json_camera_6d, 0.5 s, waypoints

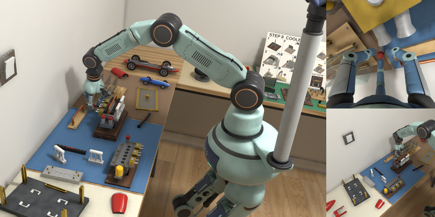R -322 -20 1510, -14 75 64, -91 16 -39, 26, tips 0 -21 146, 18 10 146, -18 10 146. Base. Camera 851, 14 -84 -52
{"arm": {"position": [-0.322, -0.020, 1.510], "rotation": [0.392, 0.642, -0.659, -0.909, 0.158, -0.387], "gripper": 0.026, "thumb": [0.000, -0.021, 0.146], "index": [0.018, 0.010, 0.146], "middle": [-0.018, 0.010, 0.146]}, "base": [0.000, 0.000, 0.000]}

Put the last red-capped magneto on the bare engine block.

{"arm": {"position": [-0.322, -0.020, 1.510], "rotation": [0.392, 0.642, -0.659, -0.909, 0.158, -0.387], "gripper": 0.013, "thumb": [0.000, -0.014, 0.146], "index": [0.012, 0.007, 0.146], "middle": [-0.012, 0.007, 0.146]}, "base": [-0.001, 0.000, 0.000]}
